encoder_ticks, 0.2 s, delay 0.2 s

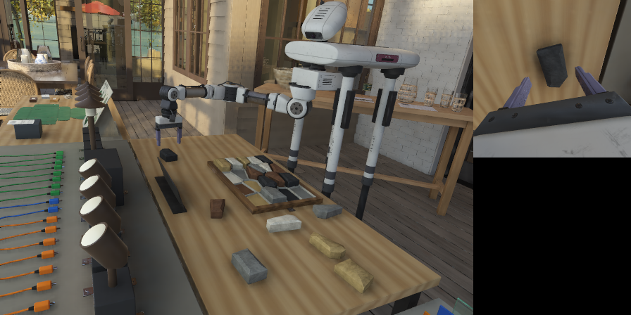R joints 50 93 -88 75 92 -93 -74, 840 -131 80, 0 0 -100, 99 16 0, 87. Torso joints 585. Base. Camera 1189 1297 564, -41 -84 -35, -91 41 8
2612,3106,1046,2897,3098,991,1205,87,585,0,0,2048

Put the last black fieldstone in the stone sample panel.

2607,3109,1042,2880,3095,998,1193,87,584,0,0,2048
